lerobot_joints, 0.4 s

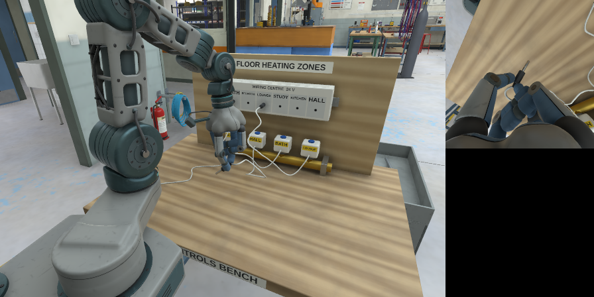R joints -17 35 -1 129 15 52 -22, 463 -90 148, -6 -14 -99, 99 -12 -4, 4, tips 0 -26 163, -22 0 96, 0 -4 153, 16 0 127. Torso joints 576. Base. Camera -157 -320 516, 83 34 -45, 37 -93 -3
{"j1.pos": -17.3, "j2.pos": 34.6, "j3.pos": -1.1, "j4.pos": 128.5, "j5.pos": 14.9, "j6.pos": 52.5, "j7.pos": -22.3, "grip.pos": 2, "thumb_x.pos": 0.0, "thumb_y.pos": -26.4, "thumb_z.pos": 162.8, "index_x.pos": -22.4, "index_y.pos": 0.0, "index_z.pos": 96.0, "middle_x.pos": 0.0, "middle_y.pos": -3.7, "middle_z.pos": 152.6, "ring_x.pos": 16.2, "ring_y.pos": 0.0, "ring_z.pos": 126.8, "t1.pos": 576.0, "forward.pos": 0.0, "left.pos": 0.0, "turn_left.pos": 0.0}

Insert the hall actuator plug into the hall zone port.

{"j1.pos": -12.0, "j2.pos": 45.0, "j3.pos": -6.5, "j4.pos": 128.2, "j5.pos": 1.0, "j6.pos": 45.3, "j7.pos": 1.4, "grip.pos": 0, "thumb_x.pos": 0.0, "thumb_y.pos": -16.2, "thumb_z.pos": 159.6, "index_x.pos": -23.5, "index_y.pos": 0.0, "index_z.pos": 97.9, "middle_x.pos": 0.0, "middle_y.pos": -15.5, "middle_z.pos": 144.6, "ring_x.pos": 17.8, "ring_y.pos": 0.0, "ring_z.pos": 125.2, "t1.pos": 576.0, "forward.pos": 0.1, "left.pos": 0.0, "turn_left.pos": 0.0}
